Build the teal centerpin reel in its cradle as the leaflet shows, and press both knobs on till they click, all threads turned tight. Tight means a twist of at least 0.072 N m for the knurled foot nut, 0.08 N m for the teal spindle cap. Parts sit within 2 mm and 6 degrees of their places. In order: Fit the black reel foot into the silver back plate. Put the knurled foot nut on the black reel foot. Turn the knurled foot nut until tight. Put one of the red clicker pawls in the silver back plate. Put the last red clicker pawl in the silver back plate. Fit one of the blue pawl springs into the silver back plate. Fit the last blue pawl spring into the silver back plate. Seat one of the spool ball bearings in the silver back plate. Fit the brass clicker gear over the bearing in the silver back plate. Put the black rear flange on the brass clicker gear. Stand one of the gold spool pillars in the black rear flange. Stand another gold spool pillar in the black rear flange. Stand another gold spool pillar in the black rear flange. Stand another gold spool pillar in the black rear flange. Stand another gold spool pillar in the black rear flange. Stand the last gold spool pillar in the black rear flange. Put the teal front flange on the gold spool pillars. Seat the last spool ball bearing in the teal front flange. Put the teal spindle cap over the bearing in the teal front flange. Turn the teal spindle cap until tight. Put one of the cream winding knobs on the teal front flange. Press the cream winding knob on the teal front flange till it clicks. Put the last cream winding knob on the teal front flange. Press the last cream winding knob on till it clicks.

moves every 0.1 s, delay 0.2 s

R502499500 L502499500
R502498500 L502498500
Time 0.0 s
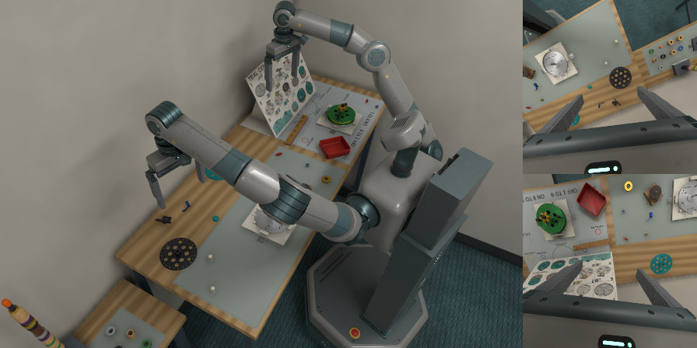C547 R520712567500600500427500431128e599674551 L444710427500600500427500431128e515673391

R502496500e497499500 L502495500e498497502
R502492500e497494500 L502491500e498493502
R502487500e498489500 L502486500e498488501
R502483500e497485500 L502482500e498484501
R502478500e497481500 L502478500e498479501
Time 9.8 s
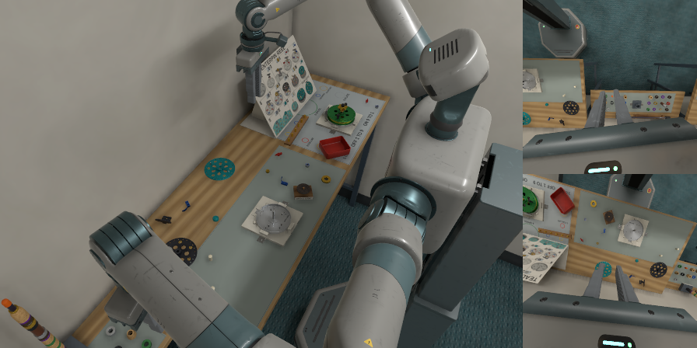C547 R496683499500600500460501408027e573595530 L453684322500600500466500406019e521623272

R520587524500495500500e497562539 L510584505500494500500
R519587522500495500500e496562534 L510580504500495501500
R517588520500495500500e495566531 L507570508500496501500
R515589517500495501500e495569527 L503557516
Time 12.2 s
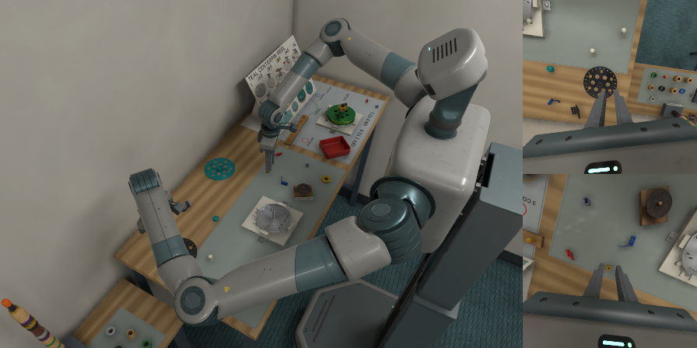C547 R509775515500600500475500403027e567659555 L425753416501600499477500403019e468701345

L475534571
L478539561501500502500
L485539542
L491536524
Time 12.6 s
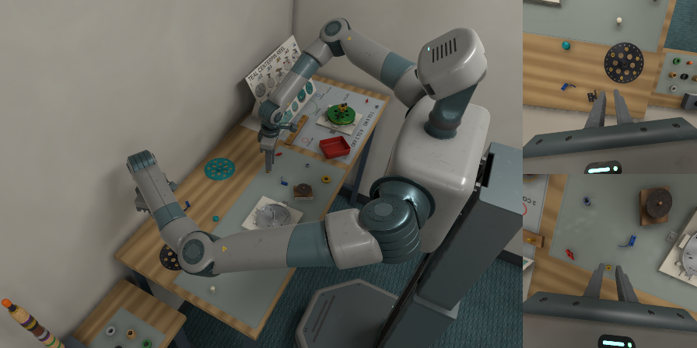C547 R509775516500600500475500403027e567659555 L416762441502600499477500403019e467700374

L496526509
hold
hold
hold
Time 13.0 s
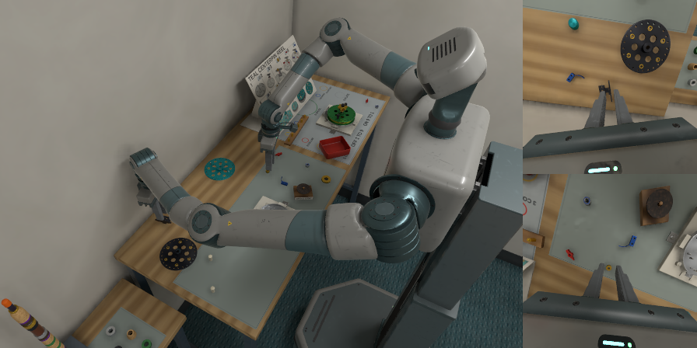C547 R509775516500600500475500403027e567659555 L412773453501600500477500403019e471700391

hold
hold
hold
hold
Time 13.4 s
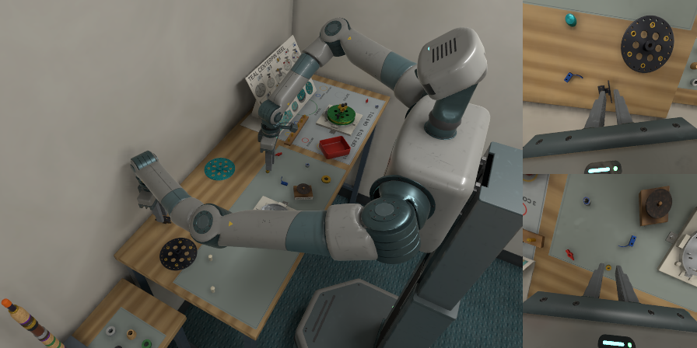C547 R509775516500600500475500403027e567659555 L412775453500600500477500403019e471700391

L502498498
R502498498 L503498498
hold
hold
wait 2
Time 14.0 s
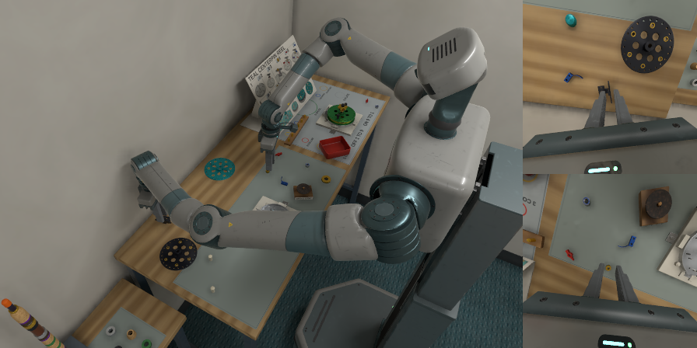C547 R509775515500600500475500403027e567659555 L412775453500600500477500403019e471701390

L501503499
L500508500
L500514501
L500517501
L501517500
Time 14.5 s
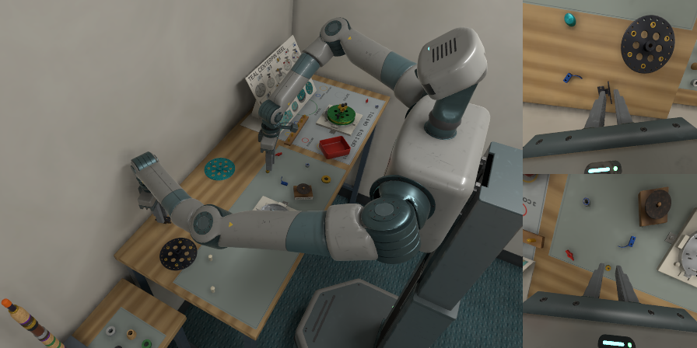C547 R509775515500600500475500403027e567659555 L412776453500600500477500403019e471701390

L502516499
L502511498
L502506498500500500481
hold
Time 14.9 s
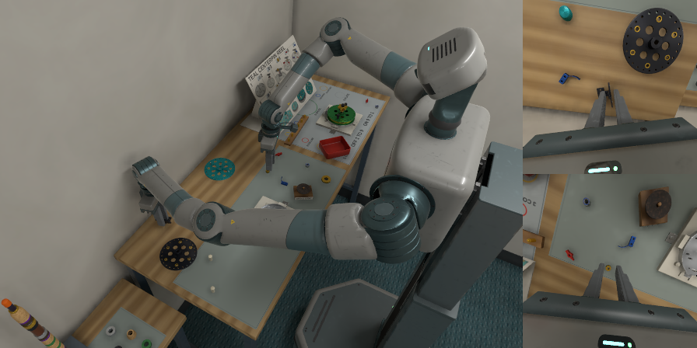C547 R509775515500600500475500403027e567659555 L412782453500600500477500403019e473702393

hold
L502499499
L502498499
L502490499
L504481499500501500500
